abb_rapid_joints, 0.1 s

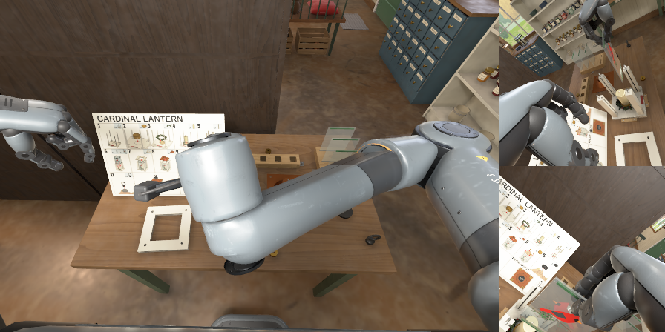R joints 68 31 -72 141 33 -115 103, 381 58 1232, 11 0 -99, 99 7 11, 0, tips 16 40 122, 24 53 124, 6 53 123, -13 42 57. L joints 118 131 -123 118 -54 66 119, 386 332 1270, 0 0 -100, -50 86 0, 20, tips 17 -21 123, 26 -72 124, 6 -43 75, -13 -40 67. Torso joints 853. Base. Head 1 53. Camera 125 2 1599, 60 1 -80, 2 -100 0
T_ROB_R: MoveAbsJ [67.8,31.3,-72.5,141.3,32.9,-114.9,103.0], vmax, fine, tool0;
T_ROB_R: g_MoveTo 0.0;
T_ROB_R: Set_thumb [16.4,39.8,122.4];
T_ROB_R: Set_index [24.0,52.8,124.3];
T_ROB_R: Set_middle [5.6,52.6,123.5];
T_ROB_R: Set_ring [-13.5,42.1,57.3];
T_ROB_L: MoveAbsJ [117.6,131.4,-122.7,118.4,-54.3,66.1,119.4], vmax, fine, tool0;
T_ROB_L: g_MoveTo 20.5;
T_ROB_L: Set_thumb [16.8,-20.8,123.5];
T_ROB_L: Set_index [25.8,-72.0,124.4];
T_ROB_L: Set_middle [5.6,-43.5,74.6];
T_ROB_L: Set_ring [-13.1,-40.0,66.7];
Set_torso [852.5];
Set_base [0.0,0.0,0.0];
Set_head [0.9,52.8];

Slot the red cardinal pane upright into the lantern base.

T_ROB_R: MoveAbsJ [67.3,31.6,-74.0,141.2,31.9,-113.7,103.6], vmax, fine, tool0;
T_ROB_R: g_MoveTo 0.6;
T_ROB_R: Set_thumb [22.0,73.9,103.2];
T_ROB_R: Set_index [22.0,32.9,114.2];
T_ROB_R: Set_middle [5.6,36.1,113.8];
T_ROB_R: Set_ring [-13.2,41.3,57.6];
T_ROB_L: MoveAbsJ [117.7,131.4,-122.6,118.5,-54.3,66.0,119.6], vmax, fine, tool0;
T_ROB_L: Set_thumb [16.7,-20.8,123.5];
T_ROB_L: Set_index [26.1,-72.0,124.4];
T_ROB_L: Set_middle [5.6,-44.1,73.9];
T_ROB_L: Set_ring [-13.3,-40.1,65.9];
